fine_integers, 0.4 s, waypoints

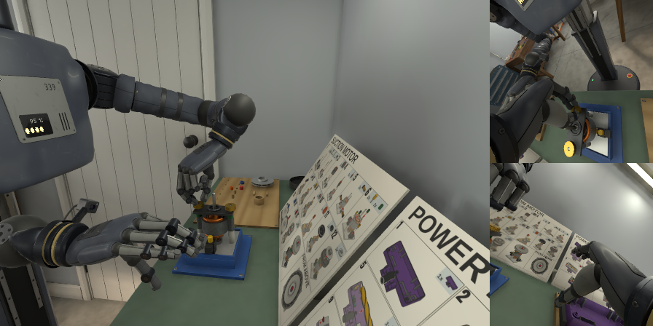R 414 -124 126, 76 11 -64, 65 -3 76, 96, tips 15 -12 123, 21 106 124, 4 106 125, -13 107 122, -28 104 102. L 388 80 140, 1 0 -100, 83 55 1, 7, tips 15 -35 124, 23 -57 124, 6 -57 124, -10 -40 66, -21 -39 60. Base. Camera 561 -421 372, -12 95 -28, 99 12 -1
41372,-12441,12579,17216,17548,9125,9600,1496,-1207,12305,2111,10569,12422,395,10636,12531,-1255,10674,12161,-2816,10439,10221,38758,7966,14049,14847,27578,40,722,1468,-3474,12435,2330,-5675,12419,611,-5718,12447,-960,-3968,6620,-2088,-3912,5956,0,0,0

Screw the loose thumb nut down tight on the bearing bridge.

41364,-12431,12596,17211,17558,9129,9600,1492,-1200,12307,2112,10562,12425,393,10631,12533,-1256,10666,12164,-2816,10434,10224,38769,7894,14150,24040,20185,22,1258,1480,-3490,12511,2440,-6223,12569,608,-6156,12661,-964,-3972,6578,-2063,-3913,5965,2,0,4
